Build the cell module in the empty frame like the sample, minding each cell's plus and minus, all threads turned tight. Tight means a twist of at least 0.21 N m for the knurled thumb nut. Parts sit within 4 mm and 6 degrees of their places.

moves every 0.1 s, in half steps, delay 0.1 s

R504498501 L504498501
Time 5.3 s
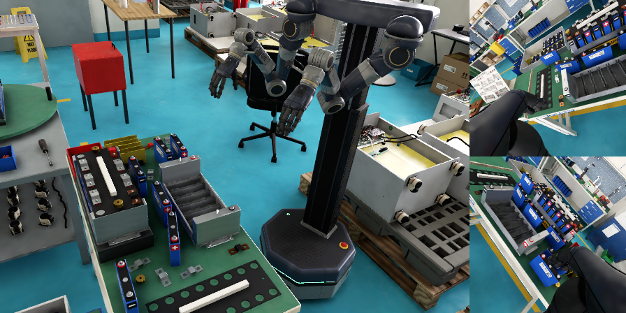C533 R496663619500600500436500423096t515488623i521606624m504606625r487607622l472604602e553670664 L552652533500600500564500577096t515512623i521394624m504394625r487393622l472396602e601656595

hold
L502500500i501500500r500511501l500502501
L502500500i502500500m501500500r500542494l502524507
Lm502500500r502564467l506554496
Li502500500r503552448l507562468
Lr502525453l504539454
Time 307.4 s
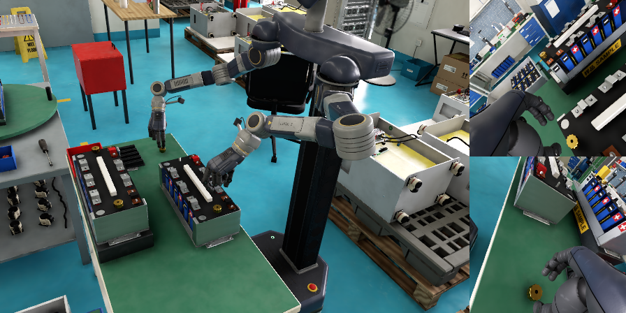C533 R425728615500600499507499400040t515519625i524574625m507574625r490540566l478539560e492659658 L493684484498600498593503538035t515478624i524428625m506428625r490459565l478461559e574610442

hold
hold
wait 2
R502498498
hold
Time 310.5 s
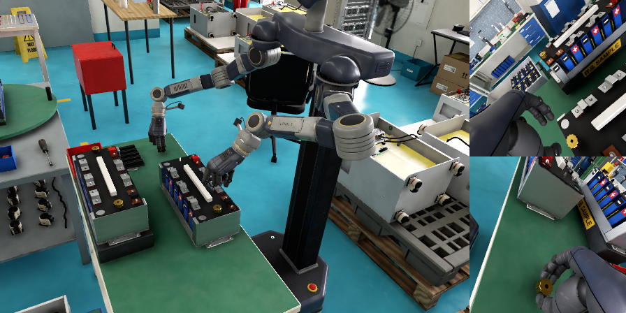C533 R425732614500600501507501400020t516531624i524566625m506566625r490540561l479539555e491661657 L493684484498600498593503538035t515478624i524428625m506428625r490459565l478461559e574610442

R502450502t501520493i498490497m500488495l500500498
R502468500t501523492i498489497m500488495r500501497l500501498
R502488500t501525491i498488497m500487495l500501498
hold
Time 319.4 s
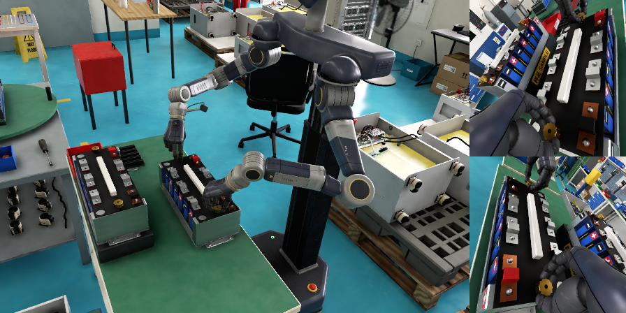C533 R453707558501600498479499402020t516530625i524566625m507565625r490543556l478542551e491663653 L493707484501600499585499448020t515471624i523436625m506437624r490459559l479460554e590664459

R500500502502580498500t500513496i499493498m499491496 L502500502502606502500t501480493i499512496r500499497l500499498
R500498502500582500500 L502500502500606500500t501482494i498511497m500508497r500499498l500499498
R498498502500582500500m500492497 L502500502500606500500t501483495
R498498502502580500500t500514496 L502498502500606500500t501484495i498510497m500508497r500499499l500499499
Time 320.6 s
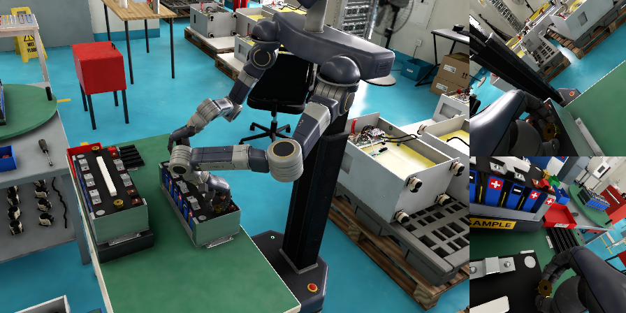C533 R453707558501600497406502535020t516529625i523564625m506563624r490543556l478542551e499684620 L493707484500600501406500465020t514471624i523436625m506436624r490457556l478458551e537639459

Rt499518495 Lt503479493m500510496
Rt499516495 Lt503478493i498513496
hold
Rt499511497i499496499m500495498 Lt502484495i498509497m500508497
Rt500504499i500499499m500498499 L504498499498498502500t501494499i500503499m500503499
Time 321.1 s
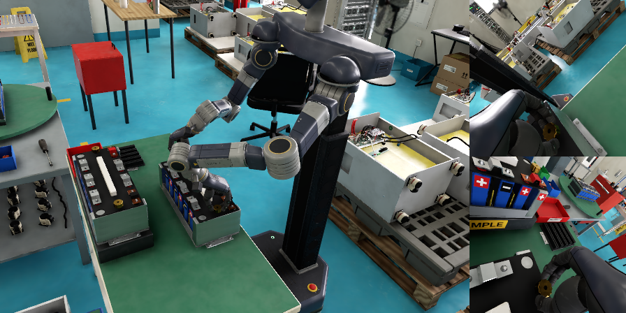C533 R453707558501600497408502539020t516529625i524564625m506563624r490543556l478542551e498684619 L493707484500600501405501470020t514471624i523436625m506436625r490457556l478458551e536638460

R499498504500498500500t500499500i500501500m500501500 Lt500501500i501499500m500499500
R499498504500496500500t500498500i500503500m500502500 L502500500t500502500i501498500m500498500
R498498502500492502500t499498500i500504500m500504500 L502500500498494500500t500503500i500497500m500497500
R500500500500478502500t499497499i500505500m500505500 L502500500500476500500t500504500i500496500m500496500
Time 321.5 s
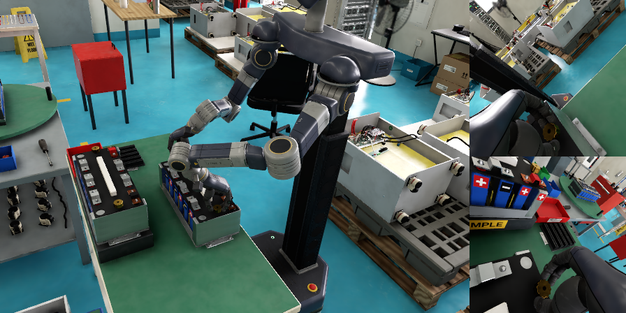C533 R453706558501600497407502537026t516525625i524567625m506565624r490543556l478542551e499684620 L493707484500600500405500468025t514474624i524434625m506434625r490457556l478458551e537639459

R500500500500458500500t499496499i500503500m500505500r500498504l500498504 L502500502500456502500t500503500e520508488
R502500500498432500500i500502501m500503501r500499503l500499503e532500557 L502500502500432502500
R502498502498410502500t499499500m500502501r500498507l501498506 L504500501500412500500t501501500i500498500m500499500r500502503l500500502
R502498502498402502500t500501500r500499504e519480584 L505498503500404500500m500499500r500502506l501502505e572530474
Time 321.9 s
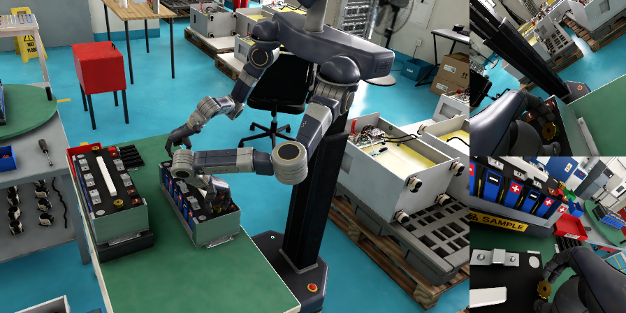C533 R452707558502600498401501489034t515521624i524571625m506570625r490541559l478540554e505684631 L493707484499600500432500427031t514476624i524431625m506431625r490458556l478458551e545642455

R502498502498400502500l500500503 L502498502500402500500i499499500m500499500r500501505l501503505
R502498502498400502500t500501500r500500502l500500502 L500498500502400500500r500501503l501502505e589528478
R502500502498402500500r500500502l500500502 L500500500502400502500r500500502l500500503
R502500502498402500500r500500502 L502500502500402500500m500499500r500500502l500500502
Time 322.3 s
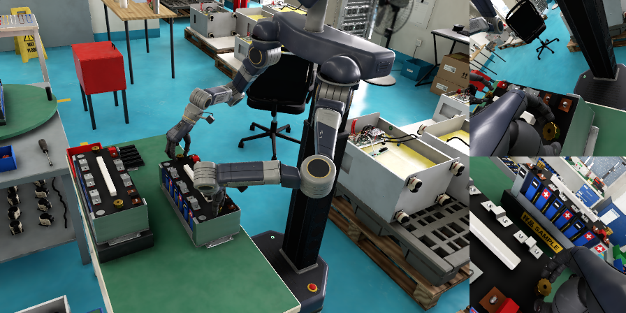C533 R453707558502600499436500423033t515522624i524571626m506570625r490540564l478540558e500673649 L493707484499600500502500400032t515477624i523430625m506430625r490460562l479460557e565649451

R502498502498400500500r500500502 L502498502500402500500r500500502l500500502e594528502
R500496500496400501500r500500502 L502498502500402500500r500500502
R498496498496402501500l501499501 L502498502500402500500r500500502
R500496498496404503500 L502500502500406500500r500500502
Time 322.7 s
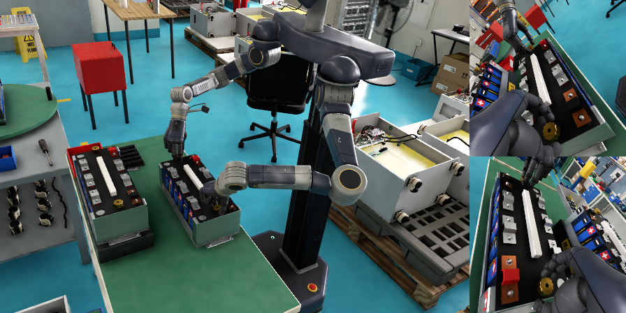C533 R453707559502600499506499400033t515523624i524571626m506570625r490540566l478539559e485659652 L493707484500600499570499428033t515477624i523430625m506429625r490459564l478461559e585655452

R500496500498408502500 L502500502500408500500
R502498500498410502500 L502500502500410500500
R502498500498410502500 L500498502500410500500
R502500500498406502500e440462424 L500498500500406500500
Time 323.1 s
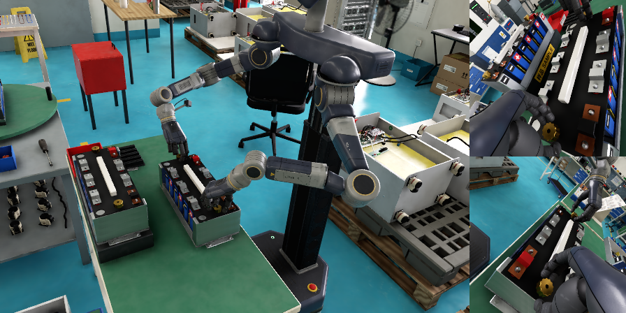C533 R453707558501600499569498428033t515523624i524571626m506570625r490540566l479539560e473654640 L493707484501600500599499489033t515477624i523429625m506429625r490460566l478460559e594663459

R500500500498404502500 L500498500500402500500
R500498502498402502500 L502500498500400500500
R502498502498402502500e463462414 L502500498500400498500
R502500502501402504500 L504502499500400498500
